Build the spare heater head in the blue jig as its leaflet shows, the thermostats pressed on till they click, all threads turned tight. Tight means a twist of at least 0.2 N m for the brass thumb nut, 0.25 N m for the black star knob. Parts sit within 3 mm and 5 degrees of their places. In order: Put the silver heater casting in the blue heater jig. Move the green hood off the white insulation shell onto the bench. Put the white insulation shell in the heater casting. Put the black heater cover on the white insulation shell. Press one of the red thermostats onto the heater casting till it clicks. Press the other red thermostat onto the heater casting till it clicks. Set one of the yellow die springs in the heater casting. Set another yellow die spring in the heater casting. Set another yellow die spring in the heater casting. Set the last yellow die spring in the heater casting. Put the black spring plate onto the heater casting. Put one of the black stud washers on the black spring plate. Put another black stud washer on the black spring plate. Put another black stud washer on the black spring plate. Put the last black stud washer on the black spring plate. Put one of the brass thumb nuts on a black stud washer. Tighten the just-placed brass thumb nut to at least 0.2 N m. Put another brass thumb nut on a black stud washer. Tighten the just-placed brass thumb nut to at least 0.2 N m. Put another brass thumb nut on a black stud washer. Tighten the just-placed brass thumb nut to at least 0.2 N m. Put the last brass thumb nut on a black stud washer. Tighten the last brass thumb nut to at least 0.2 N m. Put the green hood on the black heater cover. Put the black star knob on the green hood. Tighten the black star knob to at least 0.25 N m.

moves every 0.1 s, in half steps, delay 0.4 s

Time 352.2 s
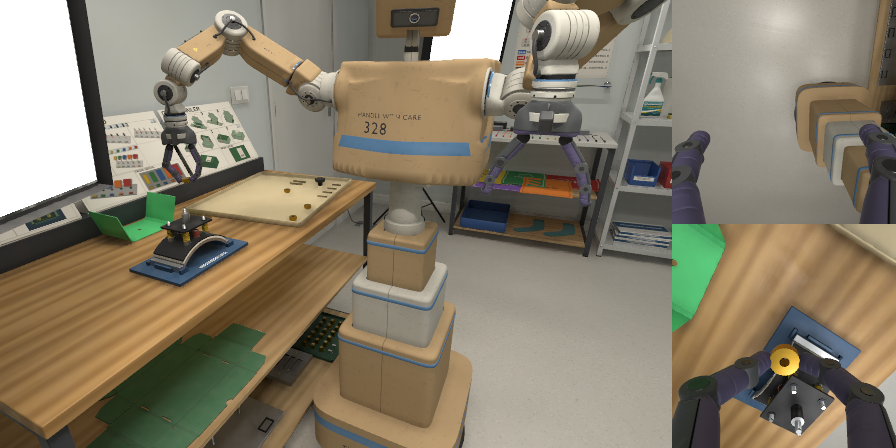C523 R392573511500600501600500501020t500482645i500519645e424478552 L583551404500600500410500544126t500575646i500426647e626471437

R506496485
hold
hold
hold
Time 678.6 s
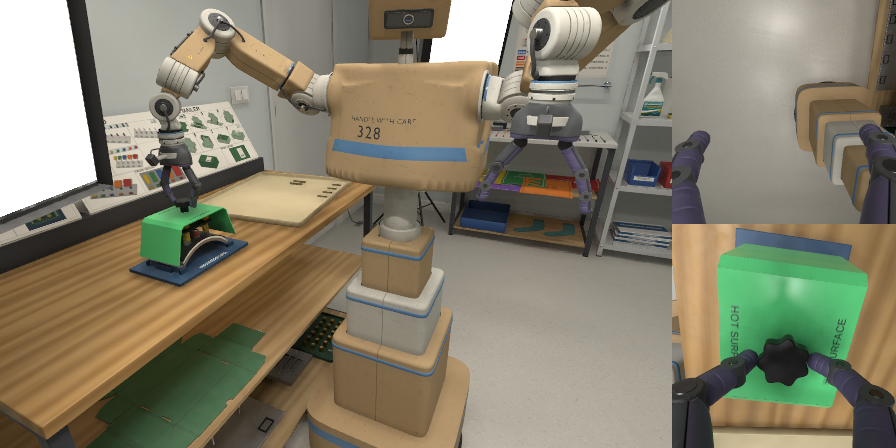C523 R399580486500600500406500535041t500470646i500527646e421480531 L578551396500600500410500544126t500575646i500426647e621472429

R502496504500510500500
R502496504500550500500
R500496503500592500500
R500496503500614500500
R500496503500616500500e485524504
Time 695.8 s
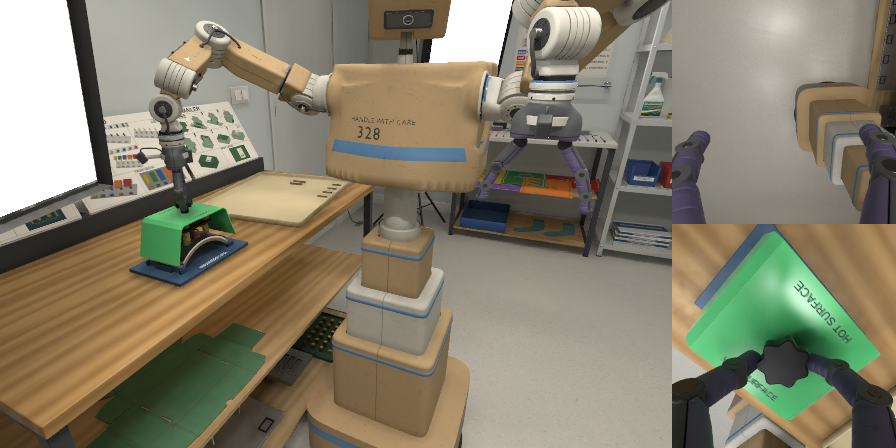C523 R399581486500600500496500600037t500472645i500526646e416487534 L578551396500600500410500544126t500575646i500426647e621472429

R502494504500600500500e491518498
R502494504500600500500
R500494503500598500500e499504494
R500494503500584500500
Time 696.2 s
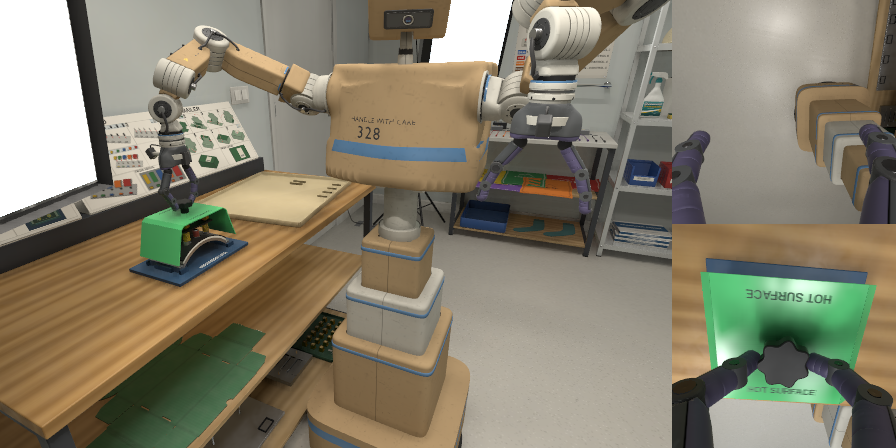C523 R399581486501600500563500578037t500472645i500526646e415489535 L578551396500600500410500544126t500575646i500426647e621472429

R503494502502568501500
R502494504500558500500
R500494503500554500500
R502494504499554502500e503494492
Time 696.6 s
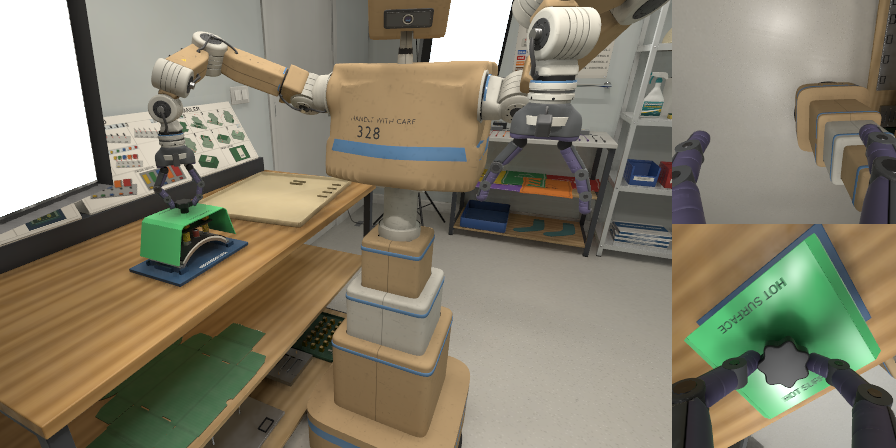C523 R399581486501600500597499523037t500472645i500526646e414491536 L578551396500600500410500544126t500575646i500426647e621472429

R503494502500554503500
R503494502500554500500
R500494503500554500500
R500494503500554500500
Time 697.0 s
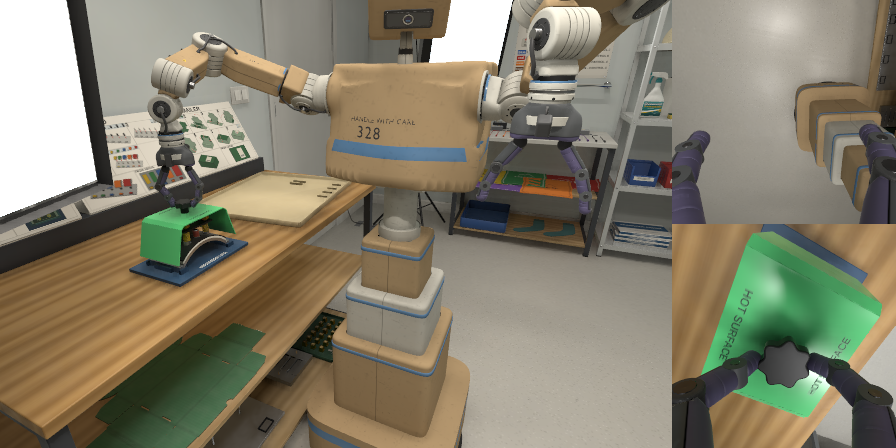C523 R399581486501600500599499488037t500473645i500526646e414491536 L578551396500600500410500544126t500575646i500426647e621472429

R503494502502554501500e503496492
R502494501502552501500
R502494501502554501500
R500494503499554502500
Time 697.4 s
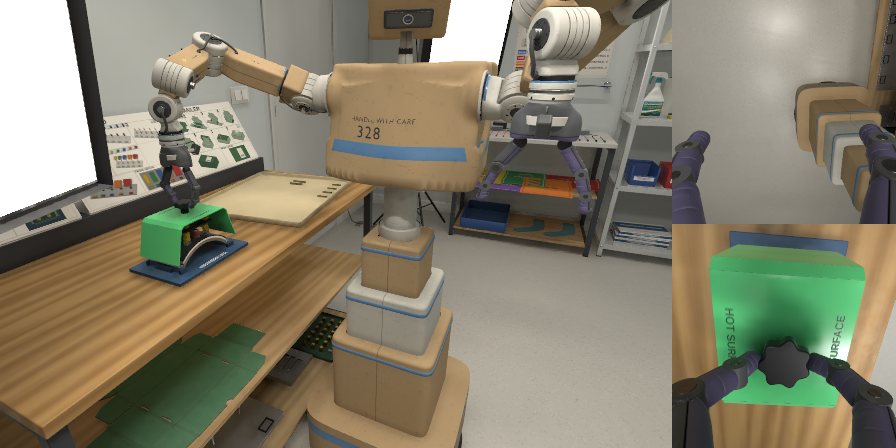C523 R399581486501600500587499451037t500473645i500526646e414492536 L578551396500600500410500544126t500575646i500426647e621472429

R500494503499554502500
R500494503500554500500e503494492
R502494501502552501500
R502494501502552501500e506490489
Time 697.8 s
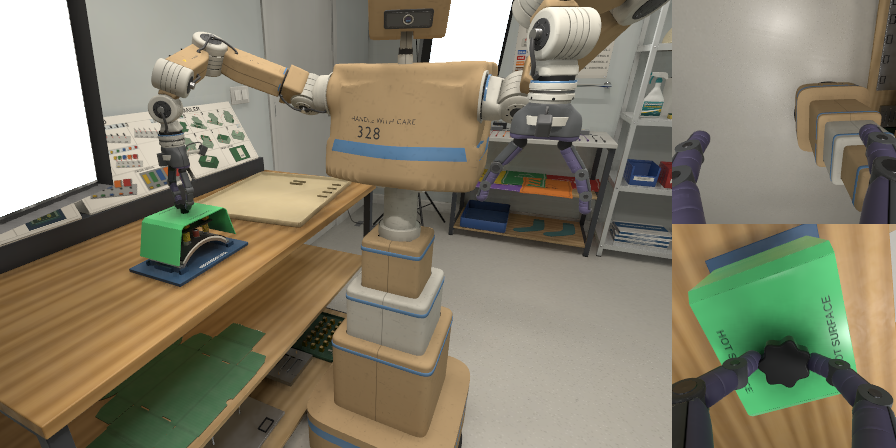C523 R399581486500600500559500419037t500473645i500526646e413492536 L578551396500600500410500544126t500575646i500426647e621472429

R500494503500552500500
R500494503500554500500
R500494503502554501500
R500494503502554501500e504494491
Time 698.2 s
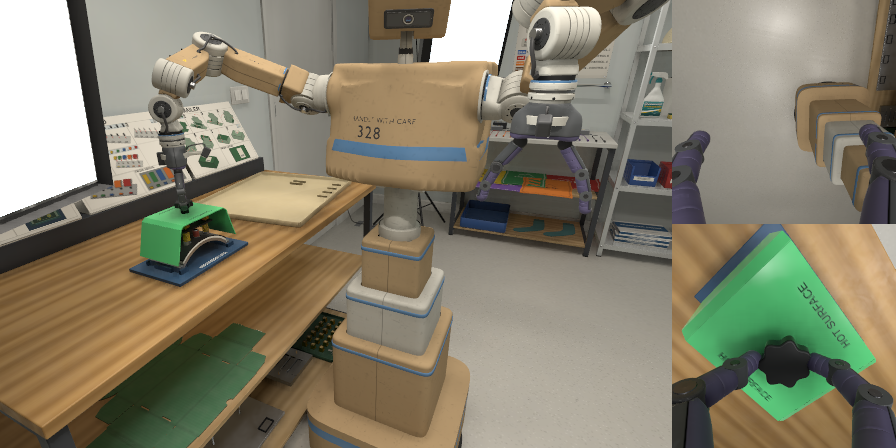C523 R399581486500600500524500403037t500473645i500526646e414491536 L578551396500600500410500544126t500575646i500426647e621472429

R500494503500552500500
R500494503500540500500
R502498501500498500500
hold
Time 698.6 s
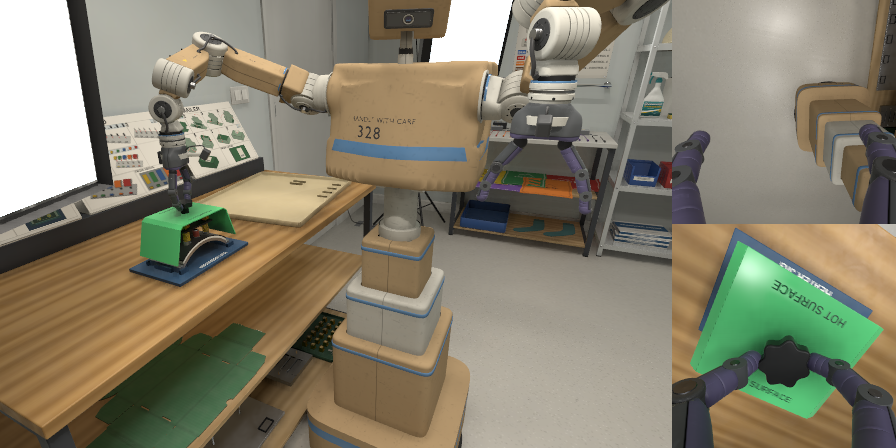C523 R399581486500600500492500400037t500473645i500526646e414491536 L578551396500600500410500544126t500575646i500426647e621472429

hold
hold
hold
R500496503500512500500
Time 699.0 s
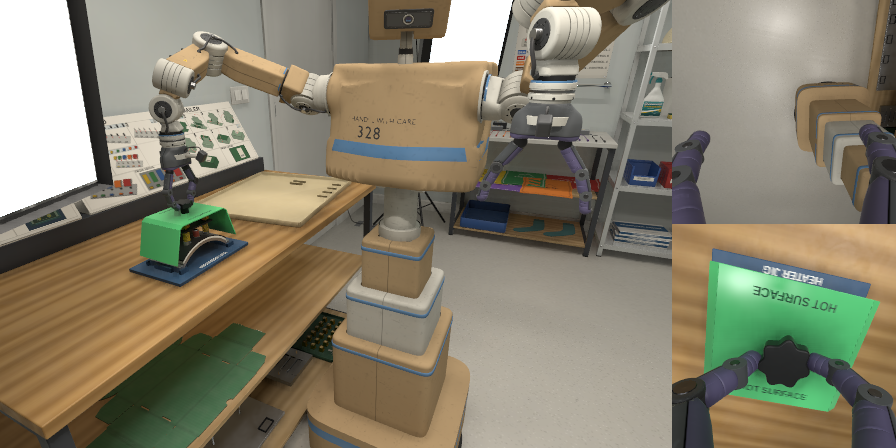C523 R399581486500600499478499402037t500473645i500526646e414491536 L578551396500600500410500544126t500575646i500426647e621472429

R500496503500522500500
R502496501500518500500t500535485i500452472
hold
hold
Rt500527490i500461482
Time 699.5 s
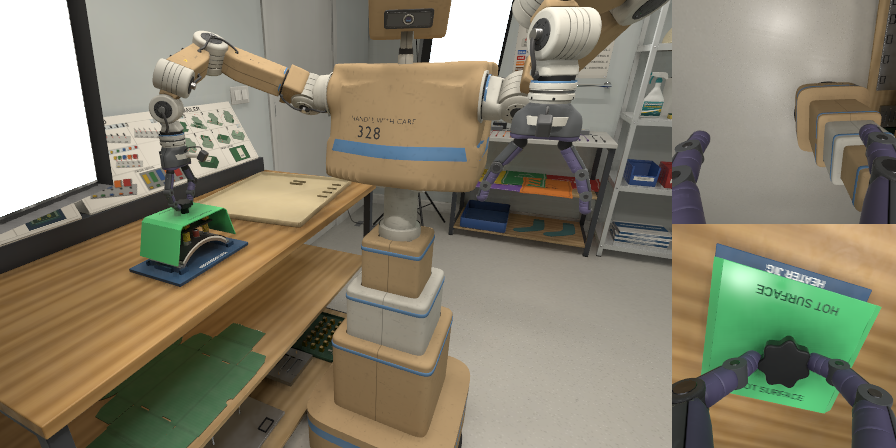C523 R399581486500600499473499404037t500473645i500526646e414491536 L578551396500600500410500544126t500575646i500426647e621472429

Rt500510498i500485496
Rt500499500i500501500
Rt500497500i500503500
R502498504t500496500i500505500
Rt500494500i500507500
hold
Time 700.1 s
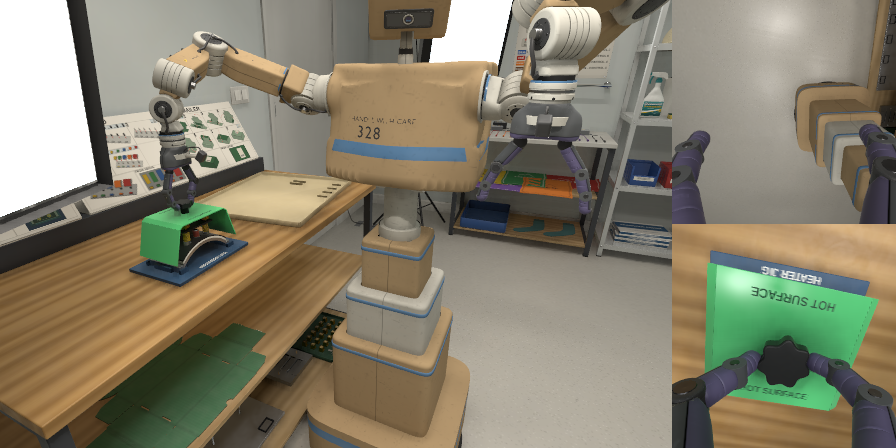C523 R399581486500600499469499405038t500471646i500526646e414491536 L578551396500600500410500544126t500575646i500426647e621472429

Rt500498500
R502494501i500501500
R502476501
R503456502500498500500
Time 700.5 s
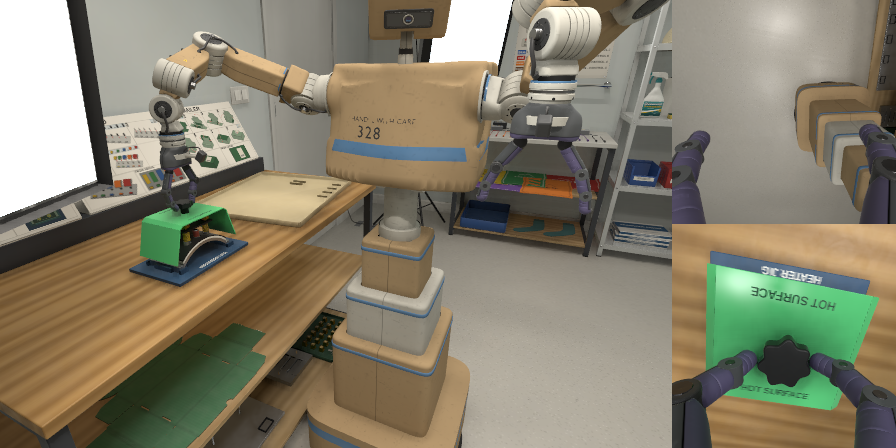C523 R399581486500600499468499405050t500466646i500532646e414491536 L578551396500600500410500544126t500575646i500426647e621472429

R504438508500484500500e519458502
R502430517502466501500t500494500i500506500
R504440528502444501500t500482500i500518500
R504456535502428501500e520464523
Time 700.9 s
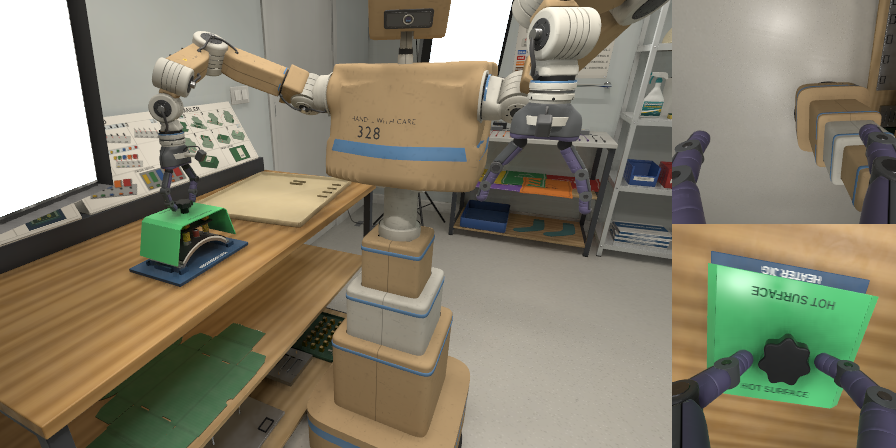C523 R399578486500600499468499405053t500465646i500535646e414489537 L578551396500600500410500544126t500575646i500426647e621472429

R503468540502420501500t500488500e521466526
R503470540502418501500
R504472538502418501500i500502500
R506472539503418500500
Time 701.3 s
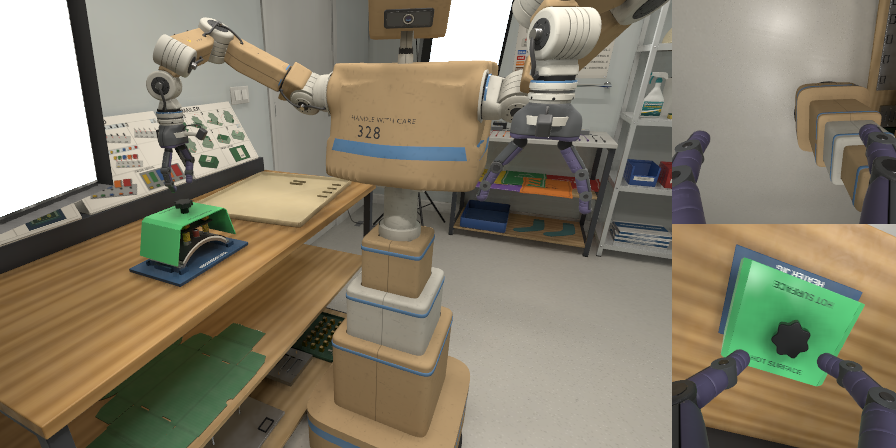C523 R399565491500600499505499400080t500451646i500548647e419481541 L578551396500600500410500544126t500575646i500426647e621472429

R505472541503418500500
R503474537502424501500
R503480530500440500500
R503486520500458500500
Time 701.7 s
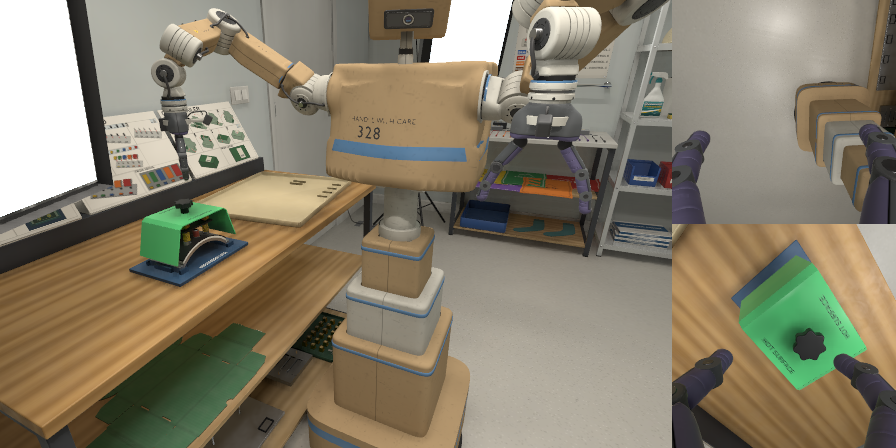C523 R400560499499600499559500419089t500447646i500552646e422476549 L578551396500600500410500544126t500575646i500426647e621472429

R503490510503478500500
R502494504502492501500
hold
R503498502500500500500
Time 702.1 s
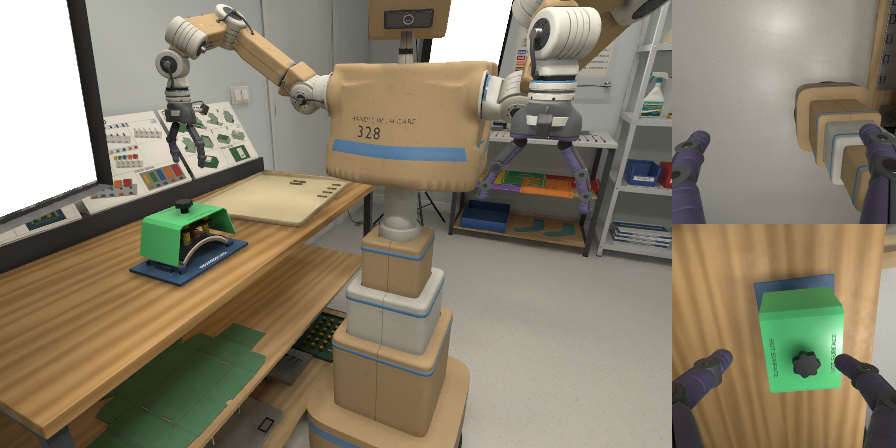C523 R400556505500600499588500453089t500447646i500553646e424473554 L578551396500600500410500544126t500575646i500426647e621472429

hold
hold
hold
hold
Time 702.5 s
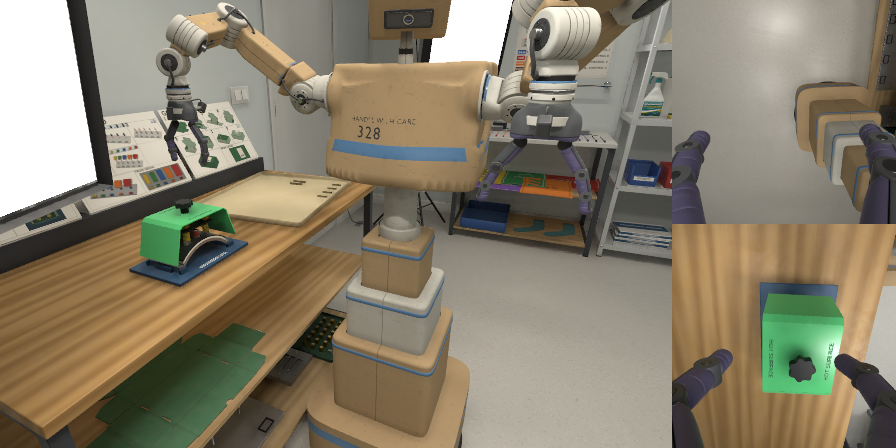C523 R400556505499600500590500456089t500447646i500553646e425473554 L578551396500600500410500544126t500575646i500426647e621472429

hold
hold
hold
hold
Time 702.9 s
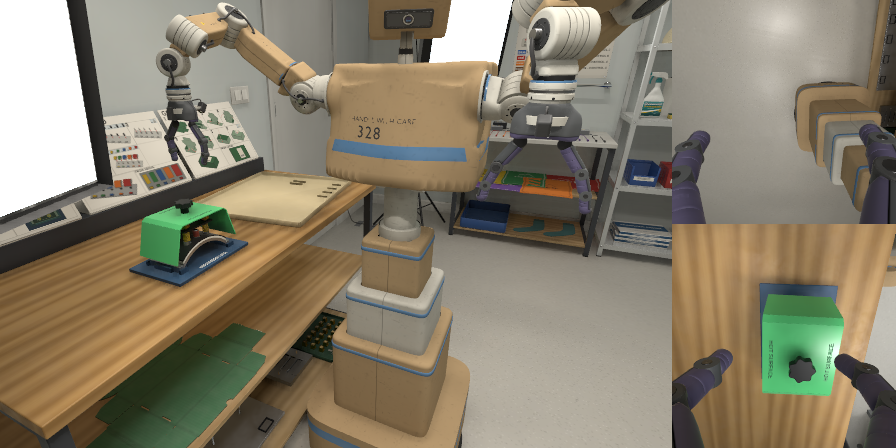C523 R400556505500600500590500456089t500447646i500553646e425473554 L578551396500600500410500544126t500575646i500426647e621472429

hold
hold
